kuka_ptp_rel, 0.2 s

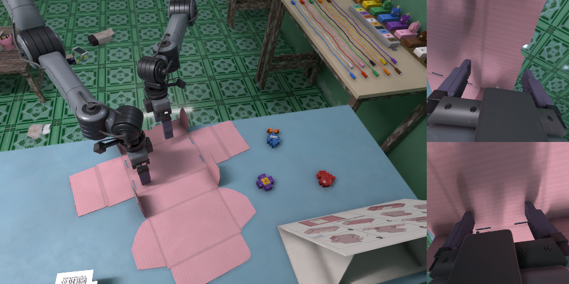R joints 30 -3 -13 57 -51 -85 -25, 544 -97 17, 0 0 -100, 100 -4 0, 94. L joints 7 4 -35 94 -18 -86 -39, 433 26 33, 21 -1 -98, -98 5 -21, 94. Torso joints 498. Base. Camera 1027 -154 748, -51 33 -79, 48 88 6

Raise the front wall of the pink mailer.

R: PTP_REL {A1 0.45, A2 0.45, A3 -1.22, A4 -2.21, A5 0.87, A6 1.85, A7 -0.74}
L: PTP_REL {A1 0.82, A2 0.97, A3 -2.20, A4 -3.27, A5 1.23, A6 3.30, A7 1.45}
